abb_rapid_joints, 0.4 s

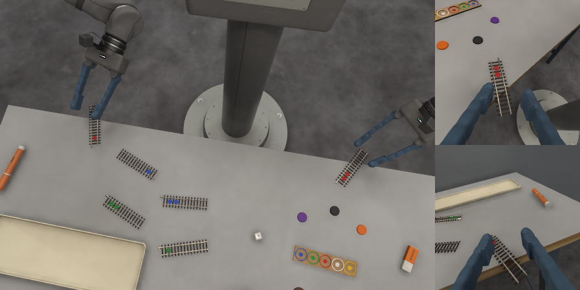R joints -32 80 -52 140 -30 -104 -26, 285 -402 52, 90 -28 -33, -30 -96 0, 44. L joints 32 105 -85 135 -49 6 -83, 291 327 46, 43 -55 -72, -79 -61 0, 44. Camera 561 -25 838, -28 -3 -96, -15 99 1
T_ROB_R: MoveAbsJ [-31.8,80.1,-51.7,140.5,-29.9,-104.3,-25.6], vmax, fine, tool0;
T_ROB_R: g_MoveTo 43.7;
T_ROB_L: MoveAbsJ [31.7,105.0,-85.3,134.8,-49.1,6.3,-83.1], vmax, fine, tool0;
T_ROB_L: g_MoveTo 44.0;

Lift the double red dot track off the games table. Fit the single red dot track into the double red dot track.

T_ROB_R: MoveAbsJ [-34.3,97.9,-54.7,139.7,-41.4,-86.4,-20.5], vmax, fine, tool0;
T_ROB_L: MoveAbsJ [64.1,108.3,-124.3,138.9,-45.3,-10.5,-78.8], vmax, fine, tool0;
